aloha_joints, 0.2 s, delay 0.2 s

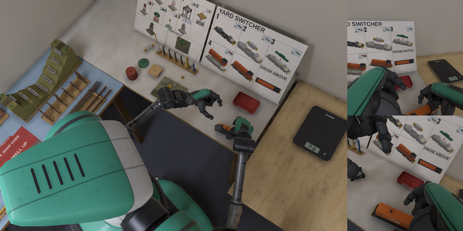R joints 25 19 -35 96 34 -63 23, 492 -8 104, -12 32 -94, 94 33 -1, 33, tips 15 14 124, 15 80 126, 6 44 74, -10 40 66, -22 40 60. L joints 6 12 -13 124 20 -71 48, 472 67 216, 15 -63 -76, -98 -22 -1, 31, tips 15 -15 124, 15 -79 125, 6 -43 75, -10 -40 66, -22 -39 60. Torso joints 356. Base. Camera 80 -299 1349, 21 37 -90, 73 -67 -11
[0.097, 0.202, -0.226, 2.160, 0.358, -1.247, 0.843, 0.33, 0.015, -0.015, 0.124, 0.015, -0.079, 0.125, 0.006, -0.043, 0.075, -0.010, -0.040, 0.066, -0.022, -0.039, 0.060, 0.428, 0.324, -0.607, 1.678, 0.595, -1.105, 0.404, 0.35, 0.015, 0.014, 0.124, 0.015, 0.080, 0.126, 0.006, 0.044, 0.074, -0.010, 0.040, 0.066, -0.022, 0.040, 0.060, 0.356, 0.000, 0.000, 0.000]

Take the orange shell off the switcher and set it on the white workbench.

[0.018, 0.209, -0.314, 1.989, 0.224, -0.986, 0.927, 0.19, 0.015, -0.026, 0.123, 0.016, -0.068, 0.124, 0.006, -0.043, 0.074, -0.009, -0.040, 0.066, -0.021, -0.038, 0.060, 0.446, 0.257, -0.643, 1.491, 0.579, -0.977, 0.346, 0.19, 0.016, 0.027, 0.123, 0.016, 0.066, 0.124, 0.006, 0.044, 0.073, -0.010, 0.040, 0.065, -0.021, 0.040, 0.059, 0.355, 0.000, 0.000, 0.000]
